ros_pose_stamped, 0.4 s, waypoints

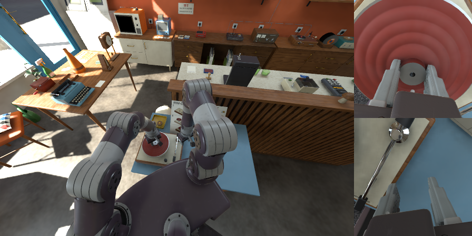R 284 -261 158, 0 1 -100, 7 -100 -1, 44. L 393 -78 130, 0 0 -100, 0 -100 0, 37. Base. Camera 6 -39 928, 51 -29 -81, -49 -87 0
right_pose: {position: {x: 0.2836, y: -0.2614, z: 0.1576}, orientation: {x: -0.999, y: -0.035, z: 0.001, w: 0.003}}
right_gripper: {position: 0.0443}
left_pose: {position: {x: 0.3930, y: -0.0776, z: 0.1297}, orientation: {x: -1.000, y: 0.001, z: -0.001, w: 0.001}}
left_gripper: {position: 0.0375}
base: {forward: 0.0000, left: 0.0000, turn_left: 0.000}

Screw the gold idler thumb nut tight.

right_pose: {position: {x: 0.2837, y: -0.2613, z: 0.1576}, orientation: {x: -0.999, y: -0.035, z: 0.001, w: 0.003}}
left_pose: {position: {x: 0.3930, y: -0.0778, z: 0.1209}, orientation: {x: -1.000, y: 0.001, z: -0.003, w: 0.001}}
left_gripper: {position: 0.0275}
base: {forward: 0.0001, left: 0.0000, turn_left: 0.000}
